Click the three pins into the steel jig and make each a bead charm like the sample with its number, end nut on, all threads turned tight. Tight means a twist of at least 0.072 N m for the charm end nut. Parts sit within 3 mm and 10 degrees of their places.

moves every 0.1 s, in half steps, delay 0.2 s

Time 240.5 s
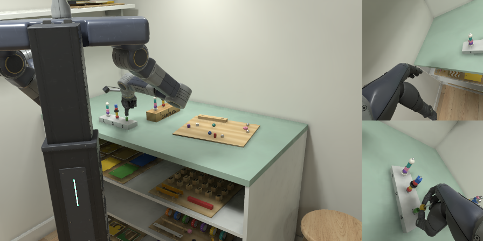C521 R426654677500600503484497599005t518532606i518560608m506544564r490542557l479541552e495607602 L340615648500600500518500402096t515512623i521394624m504394625r487393622l472396602e380615582

Rt499497501i500502500
Rt499496502i500503500
Rt499495501i500504500
Rt500497499i500505499m500499504r500499504l500500502
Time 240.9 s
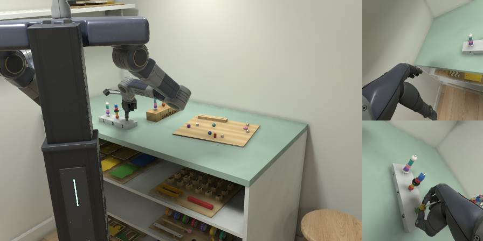C521 R426657677500600503484497599007t518531606i518562609m506544564r490542557l479541552e495608601 L340615648500600500518500402096t515512623i521394624m504394625r487393622l472396602e380615582

Rm500500506l500499503
Rt500500499i499502499m500500506
Rm500500505r500500502l501497504
Rm500500504r500500502l501498503
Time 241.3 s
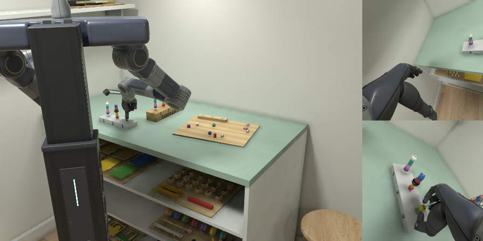C521 R426657677500600503484497599014t517526606i518567608m506544568r490541560l479541554e495608601 L340615648500600500518500402096t515512623i521394624m504394625r487393622l472396602e380615582

Rl500499503
Rr499500502
Rm500500501
Rr500500502l500500501
